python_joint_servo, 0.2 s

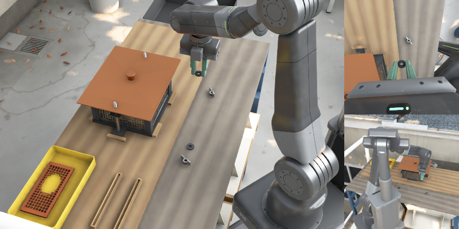R joints 82 26 89 0 65 60, 56 -457 987, 0 0 -100, -61 79 0, 21. Torso joints 418. Camera 689 357 1894, -37 -57 -73, -83 55 -1
arm.servo_j([1.435, 0.456, 1.546, -0.002, 1.138, 1.047])
arm.gripper.move(0.021)
torso.move(0.418)

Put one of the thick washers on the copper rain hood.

arm.servo_j([1.407, 0.473, 1.398, -0.001, 1.270, 1.074])
arm.gripper.move(0.000)
